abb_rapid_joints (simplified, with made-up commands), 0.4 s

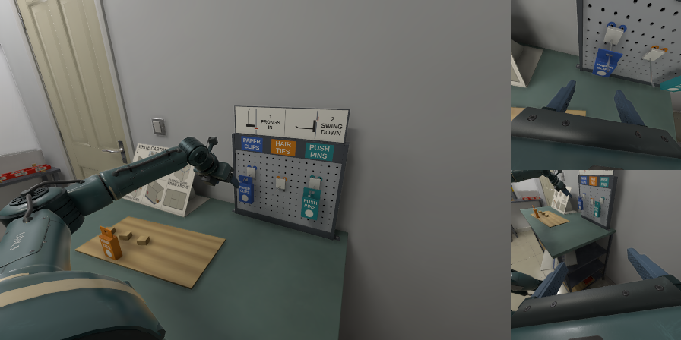R joints -4 47 32 119 -66 78 -60, 388 -293 250, 44 85 -28, 89 -38 26, 110. L joints 68 83 -58 91 70 -60 24, 543 551 233, 68 17 -71, 24 -97 -1, 71. Torso joints 401. Base. Head 39 21. Camera 101 59 529, 72 59 -36, 64 -77 0
T_ROB_R: MoveAbsJ [-3.9,47.0,32.4,118.8,-65.7,78.4,-59.8], v10, fine, tool0;
T_ROB_R: g_MoveTo 110.0;
T_ROB_L: MoveAbsJ [68.4,82.6,-57.6,91.1,69.8,-59.8,24.3], v10, fine, tool0;
T_ROB_L: g_MoveTo 71.5;
Set_torso [400.9];
Set_base [0.0,0.0,0.0];
Set_head [39.4,20.9];

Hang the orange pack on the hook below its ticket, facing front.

T_ROB_L: MoveAbsJ [61.9,101.0,-62.1,98.6,81.9,-46.5,18.4], v300, fine, tool0;
